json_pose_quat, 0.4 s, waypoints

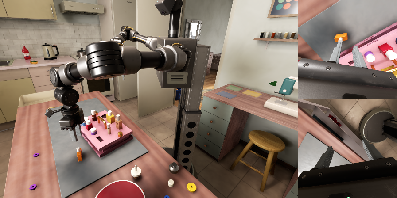R 448 -240 1043, 0 0 -100, -100 0 0, 80. L 552 406 965, 0 0 -100, -9 -100 0, 30. Base. Camera 248 952 1413, -5 -90 -43, -100 5 2
{"right": {"position": [0.448, -0.240, 1.043], "rotation": [0.001, -0.708, 0.707, 0.000], "gripper": 0.080}, "left": {"position": [0.552, 0.406, 0.965], "rotation": [0.002, -0.999, 0.043, 0.001], "gripper": 0.030}, "base": [0.000, 0.000, 0.000]}

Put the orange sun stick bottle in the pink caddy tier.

{"left": {"position": [0.547, 0.430, 0.934], "rotation": [0.004, -0.999, 0.043, 0.001]}}
